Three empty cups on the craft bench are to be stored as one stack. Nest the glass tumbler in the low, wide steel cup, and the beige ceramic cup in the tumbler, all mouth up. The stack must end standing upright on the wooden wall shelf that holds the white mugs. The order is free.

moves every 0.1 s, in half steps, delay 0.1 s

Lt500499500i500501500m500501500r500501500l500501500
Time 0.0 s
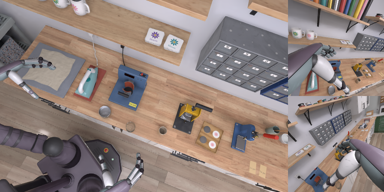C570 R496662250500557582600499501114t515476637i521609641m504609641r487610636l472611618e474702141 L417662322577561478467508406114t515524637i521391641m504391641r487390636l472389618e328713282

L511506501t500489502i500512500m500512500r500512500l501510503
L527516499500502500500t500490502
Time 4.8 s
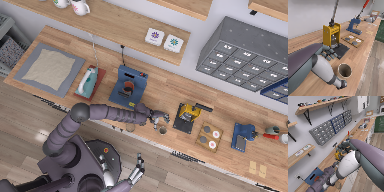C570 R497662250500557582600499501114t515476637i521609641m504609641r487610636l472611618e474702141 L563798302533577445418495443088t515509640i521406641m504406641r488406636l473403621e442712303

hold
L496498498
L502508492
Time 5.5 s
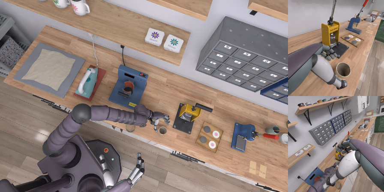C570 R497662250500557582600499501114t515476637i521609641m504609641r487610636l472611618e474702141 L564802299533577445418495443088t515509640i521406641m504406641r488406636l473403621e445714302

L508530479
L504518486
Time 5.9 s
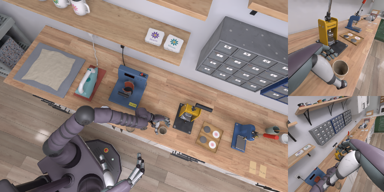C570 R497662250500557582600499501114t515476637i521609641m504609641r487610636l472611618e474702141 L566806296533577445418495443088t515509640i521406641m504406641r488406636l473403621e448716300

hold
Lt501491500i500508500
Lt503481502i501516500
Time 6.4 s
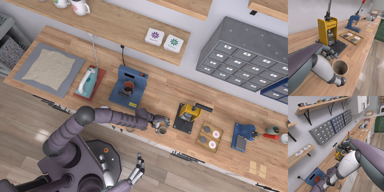C570 R497662250500557582600499501114t515476637i521609641m504609641r487610636l472611618e474702141 L566806296533577445418495443063t517491642i522419641m504406641r488406636l473403621e448716300

Lt503476499i500511501
Lt502479498i500515499
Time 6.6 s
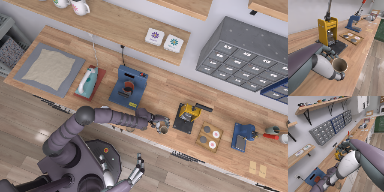C570 R497662250500557582600499501114t515476637i521609641m504609641r487610636l472611618e474702141 L566806296533577445418495443058t518484643i524416643m504406641r488406636l473403621e448715300

Lt502480498i499516499
Li498518498
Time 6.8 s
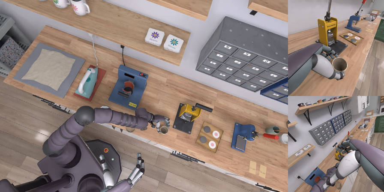C570 R497662250500557582600499501114t515476637i521609641m504609641r487610636l472611618e474702141 L566806296533577445418495443056t518482643i525414644m504406641r488406636l473403621e448715300

Lt501483498
hold
Lt502483498
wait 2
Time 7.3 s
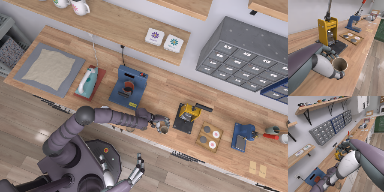C570 R497662250500557582600499501114t515476637i521609641m504609641r487610636l472611618e474702141 L566806296533577445418495443057t518482643i524414644m504406641r488406636l473403621e448715300

L496490500
L491480500499500502500
L479462503
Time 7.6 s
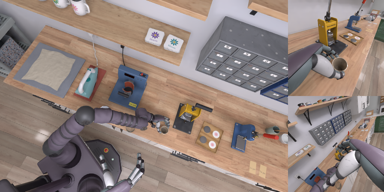C570 R497662250500557582600499501114t515476637i521609641m504609641r487610636l472611618e474702141 L565806296533577445418495443057t518482643i524414644m504406641r488406636l473403621e447715300

L461446508497498501500
L436434514496498503500
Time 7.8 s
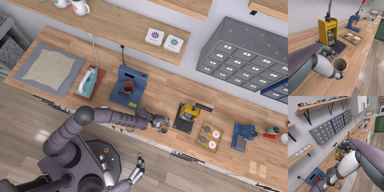C570 R497662250500557582600499501114t515476637i521609641m504609641r487610636l472611618e474702141 L564803296532577445418494443056t518482643i524415644m504406641r488406636l473403621e445712300

L414430519496498505500
L396428520496498505500
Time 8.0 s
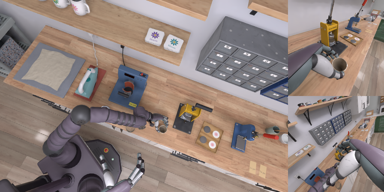C570 R497662250500557582600499501114t515476637i521609641m504609641r487610636l472611618e474702141 L559798297532576444419493442056t518482643i524415644m504406641r488406636l473403621e438708301

L387426520497496507500
L381428517495496506500
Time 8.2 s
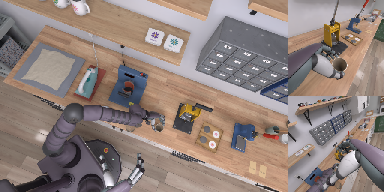C570 R497662250500557582600499501114t515476637i521609641m504609641r487610636l472611618e474702141 L550792299532576444419491442056t518482643i524415644m504406641r488406636l473403621e430702301

L381430517494496508500
L379440514494496508500
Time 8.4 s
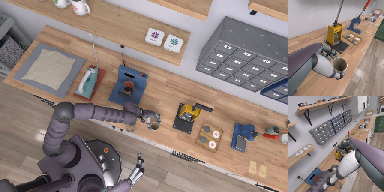C570 R497662250500557582600499501114t515476637i521609641m504609641r487610636l472611618e474702141 L541786301531576443420489441056t518482643i524415644m504406641r488406636l473403621e420698300

L375452512493498510500
L372472509493498510500
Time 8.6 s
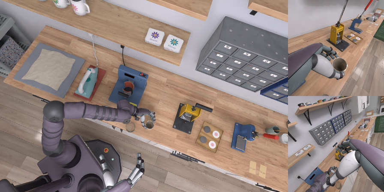C570 R497662251500557582600499501114t515476637i521609641m504609641r487610636l472611618e474702141 L531782302531576442422486440056t518482643i524415644m504406640r488406636l473403621e411694299

L376490506493500510500
L391508502494500508500
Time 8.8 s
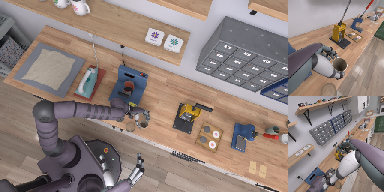C570 R497662251500557582600499501114t515476637i521609641m504609641r487610636l472611618e474702141 L520779303529575441422483439056t517482643i524415644m504406640r488406636l473403621e402692299

L411518500495500506500
L443522500496500505500
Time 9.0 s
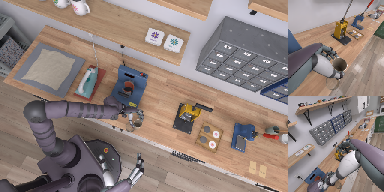C570 R497662251500557582600499501114t515476637i521609641m504609641r487610636l472611618e474702141 L511780303527575440423480439056t517482643i524415644m504406640r488406636l473403621e396691298

L467520500
L485512499
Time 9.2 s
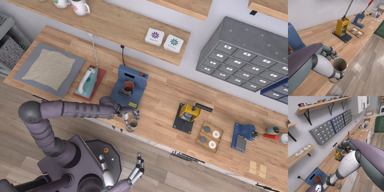C570 R497662251500557582600499501114t515476637i521609641m504609641r487610636l472611618e474702141 L507782303527575439423478440056t517482643i524415644m504406641r488406636l473403621e395691298

hold
hold
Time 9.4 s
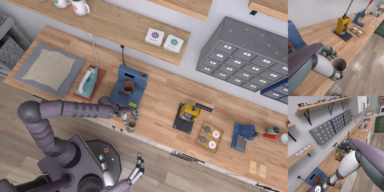C570 R497662251500557582600499501114t515476637i521609641m504609641r487610636l472611618e474702141 L506783303526575439423478440056t517482643i524415644m504406640r488406636l473403621e395691298

hold
hold
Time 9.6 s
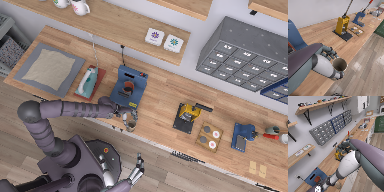C570 R497662251500557582600499501114t515476637i521609641m504609641r487610636l472611618e474702141 L506784303526575439423478440056t517482643i524415644m504406640r488406636l473403621e395691298

hold
L500500500
hold
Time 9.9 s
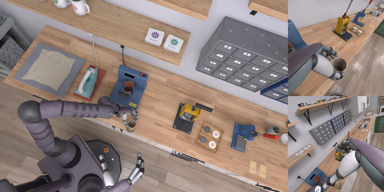C570 R497662251500557582600499501114t515476637i521609641m504609641r487610636l472611618e474702141 L506784303526575439423478440056t517482643i524415644m504406640r488406636l473403621e395691298

hold
hold
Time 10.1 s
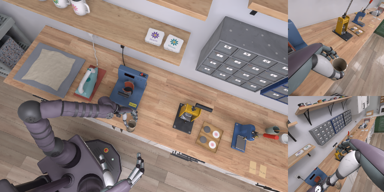C570 R497662251500557582600499501114t515476637i521609641m504609641r487610636l472611618e474702141 L506784303526575439423478440056t517482643i524415644m504406641r488406636l473403621e395692298

hold
L498498504
L499500506
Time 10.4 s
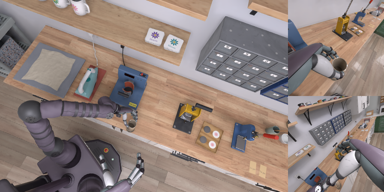C570 R497662251500557582600499501114t515476637i521609641m504609641r487610636l472611618e474702141 L506784303526575439423478440056t517482643i524415644m504406640r488406636l473403621e395692298

L497506505
L494512499
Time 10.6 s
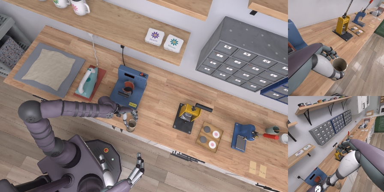C570 R497662251500557582600499501114t515476637i521609641m504609641r487610636l472611618e474702141 L506784303526575439423478440056t517482643i524415644m504406640r488406636l473403621e395692299

L495512497
L496510498
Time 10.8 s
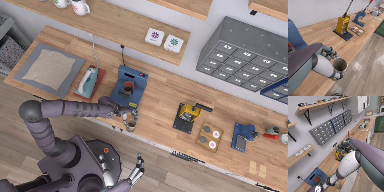C570 R497662251500557582600499501114t515476637i521609641m504609641r487610636l472611618e474702141 L505786303526575439423477440056t517482643i524415644m504406641r488406636l473403621e395692299

L499504502
L503502504
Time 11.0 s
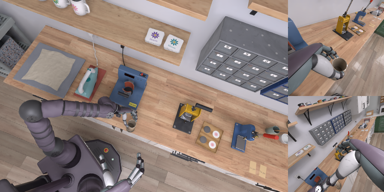C570 R497662251500557582600499501114t515476637i521609641m504609641r487610636l472611618e474702141 L505786303526575439423478440056t517482643i524415644m504406640r488406636l473403621e396692299

L501500503504500497500
L498500499505500494500
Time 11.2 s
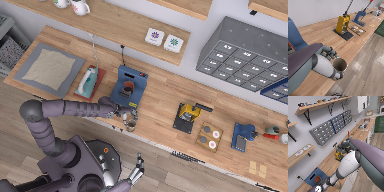C570 R497662251500557582600499501114t515476637i521609641m504609641r487610636l472611618e474702141 L506787304526575439423478440056t517482643i524415644m504406640r488406636l473403621e396692299

L494500495509500491500
L490502493510500487500
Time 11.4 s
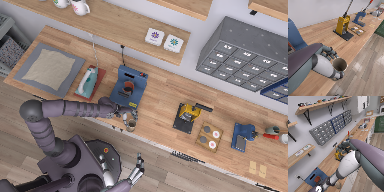C570 R497662251500557582600499501114t515476637i521609641m504609641r487610636l472611618e474702141 L506787304528575441423481439056t517482643i524415644m504406640r488406636l473403621e395692299

L488504492511500485500
L486510491511500485500
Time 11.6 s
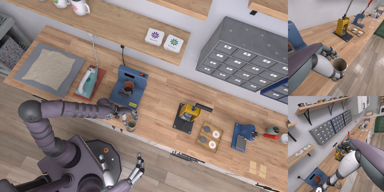C570 R497662251500557582600499501114t515476637i521609641m504609641r487610636l472611618e474702141 L505787303531576443422486439056t517482643i524415644m504406640r488406636l473403621e394692299

L488520492510500487500
L490530493507500490500
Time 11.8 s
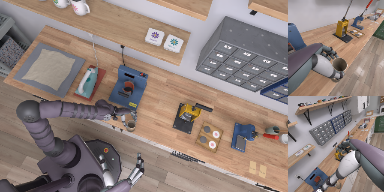C570 R497662251500557582600499501114t515476637i521609641m504609641r487610636l472611618e474702141 L504789303534577446422491438056t517482643i524415644m504406640r488406636l473403621e393692299

L494544495505500494500
L496554498502500496500
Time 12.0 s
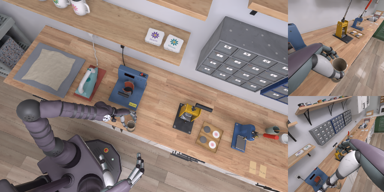C570 R497662250500557582600499501114t515476637i521609641m504609641r487610636l472611618e474702141 L504792302536577447422494438056t517482643i524415644m504406640r488406636l473403621e393693301

L496560498
L498558499
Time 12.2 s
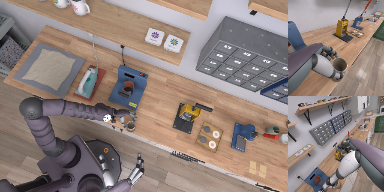C570 R497662251500557582600499501114t515476637i521609641m504609641r487610636l472611618e474702141 L504797302536577447421495438056t517482643i524415644m504406640r488406636l473403621e395695305

L498548499
L498534499
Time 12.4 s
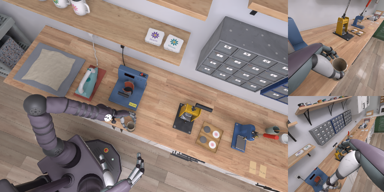C570 R497662251500557582600499501114t515476637i521609641m504609641r487610636l472611618e474702141 L504802302536577447421494438056t517482643i524415644m504406641r488406636l473403621e397697309

L498518499
hold
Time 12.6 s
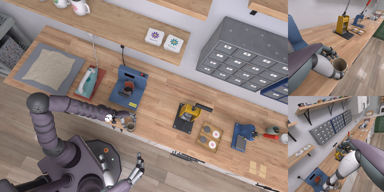C570 R497662251500557582600499501114t515476637i521609641m504609641r487610636l472611618e474702141 L504804302536577447421494438056t517482643i524415644m504406640r488406636l473403621e398698311

hold
hold
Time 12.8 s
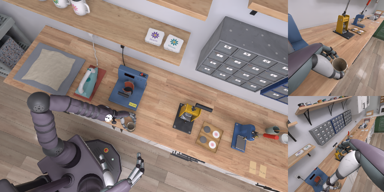C570 R497662251500557582600499501114t515476637i521609641m504609641r487610636l472611618e474702141 L504804302536577447421494438056t517482643i524415644m504406641r488406636l473403621e398698311

Lt502488499i499514499
L498498499t501496500i500505500
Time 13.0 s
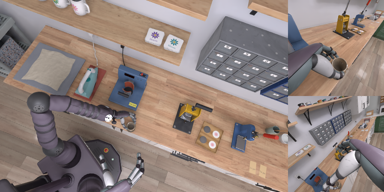C570 R497662251500557582600499501114t515476637i521609641m504609641r487610636l472611618e474702141 L504804302536577447421494438056t517482643i524415644m504406641r488406636l473403621e398698311

Lt500501500i500499500m500499500r500499500l500499500
Lt500502500i500498500m500498500r500498500l500498500
